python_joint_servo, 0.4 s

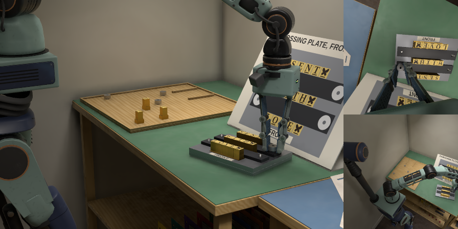R joints 43 67 -2 56 2 57 -81, 501 -456 52, 0 0 -100, -59 81 1, 20. Torso joints 412. Base. Camera -292 -1476 498, 44 85 -28, 89 -46 -2
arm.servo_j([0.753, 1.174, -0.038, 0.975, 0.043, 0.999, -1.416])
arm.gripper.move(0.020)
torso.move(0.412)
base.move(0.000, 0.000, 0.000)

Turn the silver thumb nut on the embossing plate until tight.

arm.servo_j([0.670, 1.175, -0.217, 0.992, 0.241, 0.998, -0.550])
arm.gripper.move(0.000)
